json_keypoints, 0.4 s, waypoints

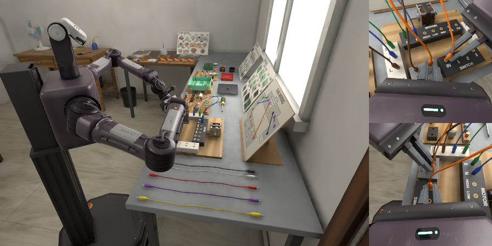R 508 -18 66, 29 65 -70, 91 -42 0, 10. L 539 44 69, 35 -62 -70, -87 -50 0, 10. Base. Camera 130 -957 657, 35 79 -50, 91 -41 -1
{"right": {"points": [473.1, -95.4, 150.1, 494.9, -11.7, 65.6, 522.0, -24.1, 65.6]}, "left": {"points": [496.8, 118.5, 153.6, 526.1, 37.0, 69.3, 552.0, 51.8, 69.2]}, "base": [0.0, 0.0, 0.000]}

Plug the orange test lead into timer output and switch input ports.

{"right": {"points": [473.5, -95.3, 145.8, 499.4, -13.7, 61.1, 517.6, -22.0, 61.0]}, "left": {"points": [497.2, 118.1, 148.5, 530.4, 39.4, 63.6, 547.7, 49.3, 63.5]}, "base": [-0.1, -0.1, 0.000]}
